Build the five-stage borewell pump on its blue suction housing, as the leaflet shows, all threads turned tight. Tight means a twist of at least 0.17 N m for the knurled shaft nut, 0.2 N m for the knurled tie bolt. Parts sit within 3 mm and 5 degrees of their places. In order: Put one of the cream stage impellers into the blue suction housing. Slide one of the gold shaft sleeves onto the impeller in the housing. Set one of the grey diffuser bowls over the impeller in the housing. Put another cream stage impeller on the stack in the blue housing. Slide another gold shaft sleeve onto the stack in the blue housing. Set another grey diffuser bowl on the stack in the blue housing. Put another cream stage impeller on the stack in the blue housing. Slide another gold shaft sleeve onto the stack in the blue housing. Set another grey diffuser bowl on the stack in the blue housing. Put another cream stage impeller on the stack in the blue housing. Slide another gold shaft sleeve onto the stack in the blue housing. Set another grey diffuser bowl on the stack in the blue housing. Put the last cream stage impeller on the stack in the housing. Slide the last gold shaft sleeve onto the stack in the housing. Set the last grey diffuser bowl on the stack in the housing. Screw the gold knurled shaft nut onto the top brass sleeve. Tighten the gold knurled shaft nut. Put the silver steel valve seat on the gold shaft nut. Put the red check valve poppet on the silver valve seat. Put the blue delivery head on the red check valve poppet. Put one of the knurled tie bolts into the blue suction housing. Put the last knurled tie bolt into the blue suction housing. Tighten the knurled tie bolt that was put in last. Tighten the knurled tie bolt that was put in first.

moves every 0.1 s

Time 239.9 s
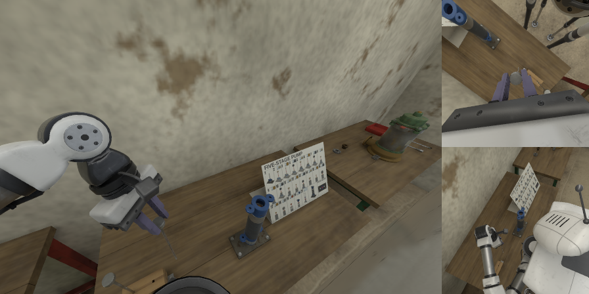C538 R470584291530595493479500402025e416546214

R544465521e489488556
R544465521501499500500e490492564
R544465521501498500500e493495569
R544465520e500494572
R544465520500498499500e507493573
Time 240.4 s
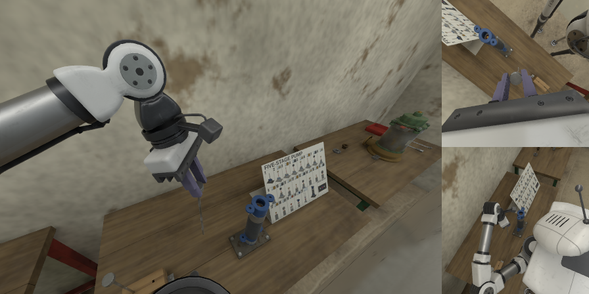C538 R492565301530595494481500402025e413541246

R543465520500498499500e515492573
R544466520500498500500e521492572
R546469520500498500500e528493570
R546474519500498500500e533494564
R539485515e529494545
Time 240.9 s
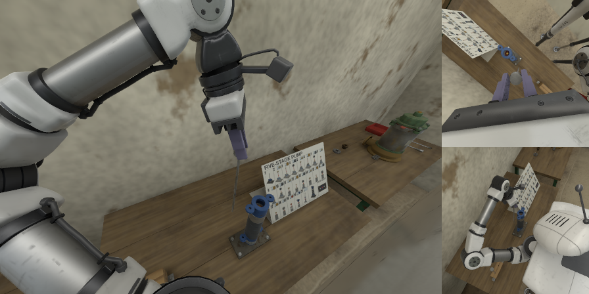C538 R515549311530595495484499401025e424537282

R529494509501499500500e521497530
R516499504
hold
R500501500500500499500
hold
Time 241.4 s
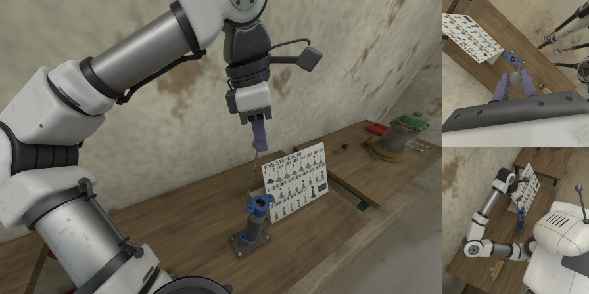C538 R523548314530595496485500401025e430536290

hold
hold
hold
R504500499e503502506
R508501498500500499500e505505511
R509503498e504508513
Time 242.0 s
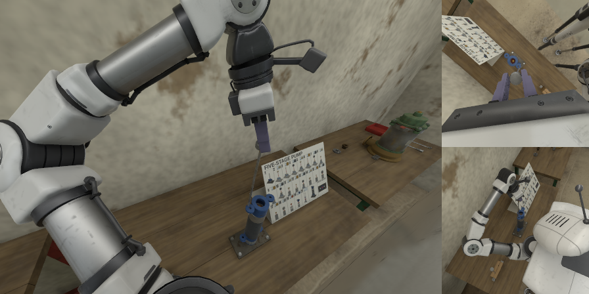C538 R525548313531595496485500401025e431537292

R506504499e503508511
R503503500
hold
R500503500
R500506500
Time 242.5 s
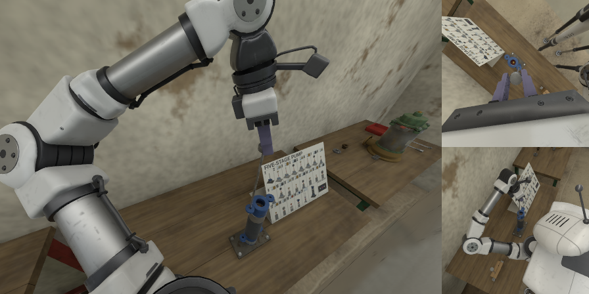C538 R526550313532595496485500401025e431539295

R500507500
R500507500
hold
hold
hold
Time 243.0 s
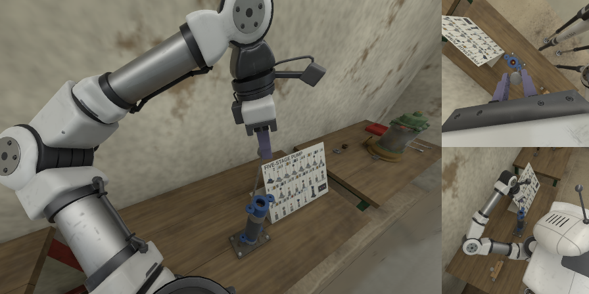C538 R526552313532595496485500401025e431540295

R500511500
R500524500
R500534500
R500536500
R500537500
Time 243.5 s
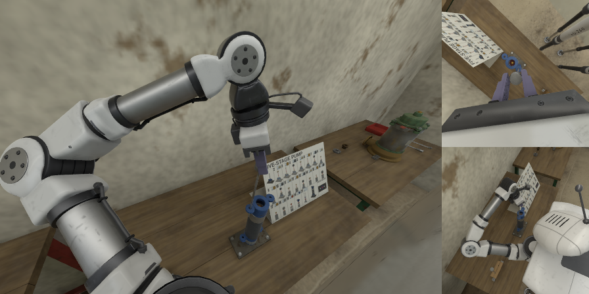C538 R526566313532595496485500401025e427546296

R500537500
R500537500
R500536500
R500531500
R500525500
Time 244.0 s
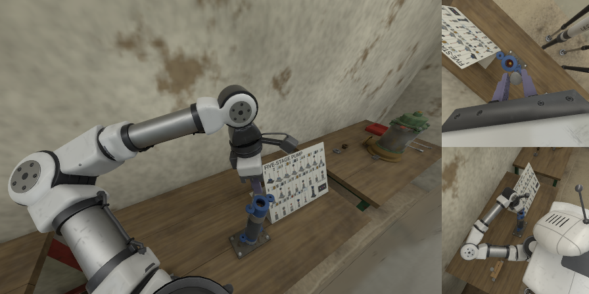C538 R526584313532595496485500401025e424555296

R500522500
R500521499
R500520500
R500517500
R500510500
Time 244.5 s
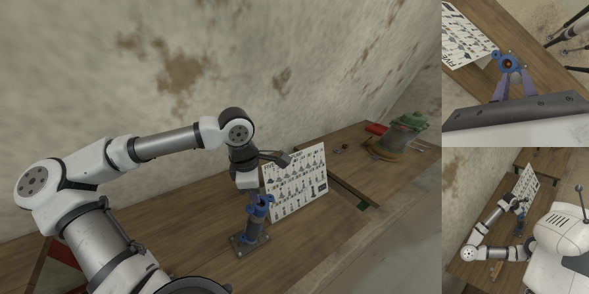C538 R526594313532595496486500401025e422560296

hold
R500500500
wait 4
R500507500
R499513500500500499500
R499517500
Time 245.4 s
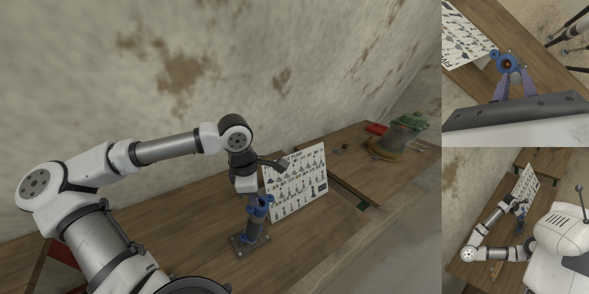C538 R526598313532595496486501401025e421562296

R499516500
R500515500
R500514500
R500514500
R500513500
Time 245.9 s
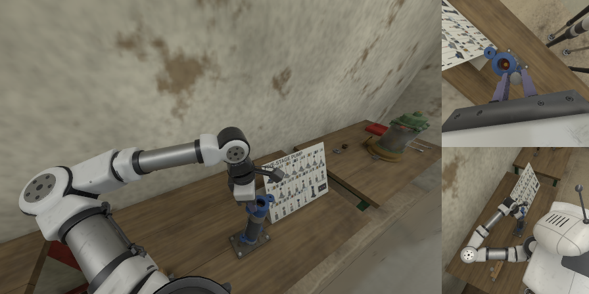C538 R526606313532595496485500401025e420566296

R500510500
R500507500
R500504500
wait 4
R500500500
hold
hold
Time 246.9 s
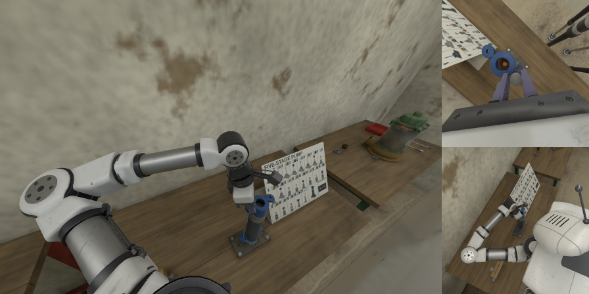C538 R525608314532595496486501401025e420567295

hold
R501501500500500500515
R502502499
R502502499499500500500
hold
hold
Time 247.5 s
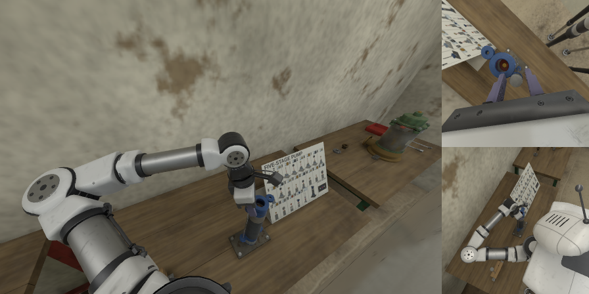C538 R526609313532595495486500401040e420567296

hold
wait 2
R491491500
R480483500
R464482496500499500500
R452487491
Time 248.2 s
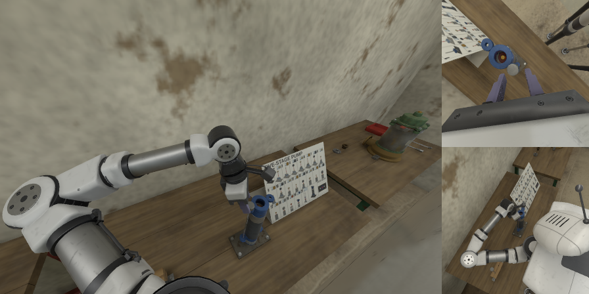C538 R518603313532595495486500401040e415568289

R446492486500499500500
R445496484
R445499481500499501500
R446501479500498501503
R447503477499498501500
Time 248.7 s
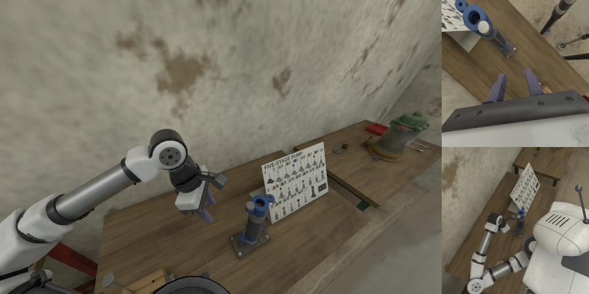C538 R491601304532595497489501401040e404581258

R447504477499498501500e496511427
R447506476499498501500e502495416
R448507474500497501500e510489415
R449509473500497501500e518489419
R450510473500496501500e526481423
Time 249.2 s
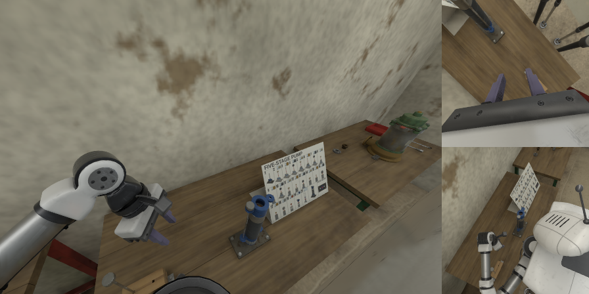C538 R464605292532595498493501400043e407582218

R451511473499496501500e529481431
R452513472500496501500e531487443
R453515472500496501500e532487451
R455516473500495501500e530489459
R465515478e521498474
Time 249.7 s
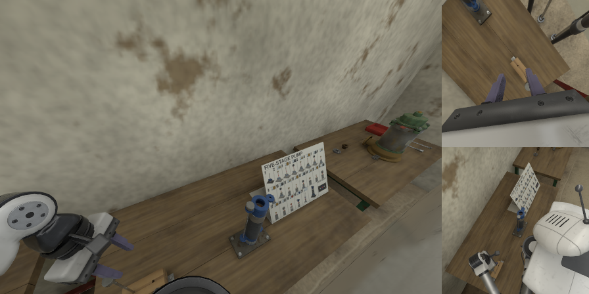C538 R440611277531595501501500400043e423575189

R475511485500498501500
R487507493
hold
hold
hold
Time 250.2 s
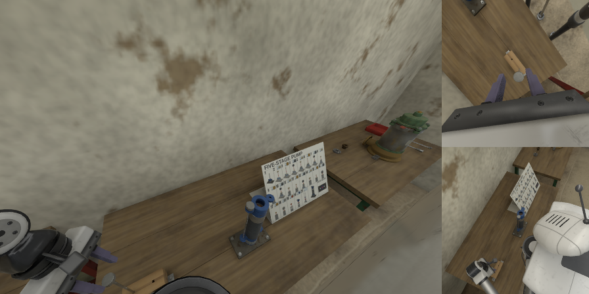C538 R433614273531595501503500400043e426576184

hold
hold
hold
R498509498
R496518497
R497521497
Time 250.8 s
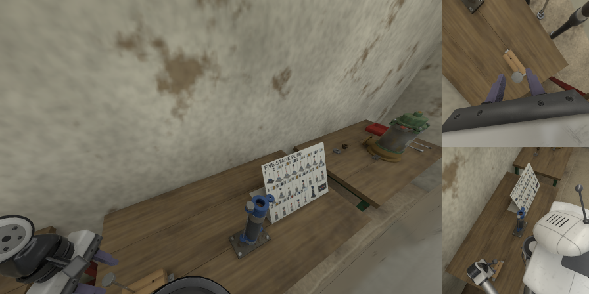C538 R432619273531595501503500400043e427579184

R499518499
R500511500
hold
hold
R500499500500500500460
R500500500500500500460
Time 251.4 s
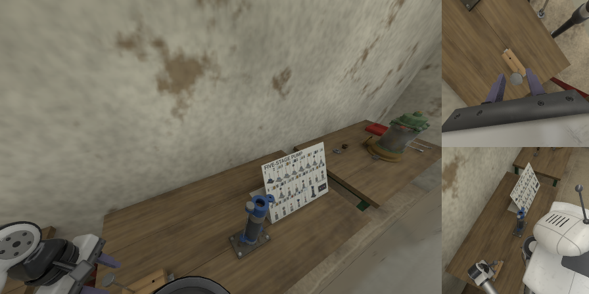C538 R432623273531595501503500400043e427581183

R500500500500500500460
R500500500500500500462
hold
hold
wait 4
R500486500
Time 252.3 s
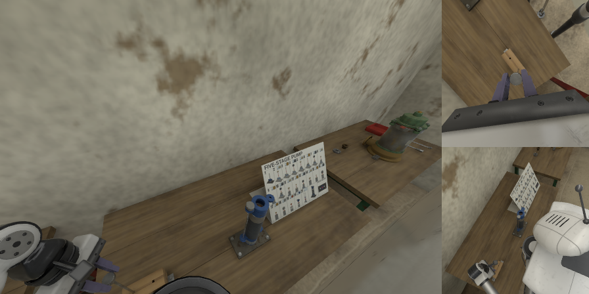C538 R432623273531595501503500400026e427581183

R500470500e501470502
R501455500e504453502
R503448503e503455505
R515452514e496465514
R528461525e489469523
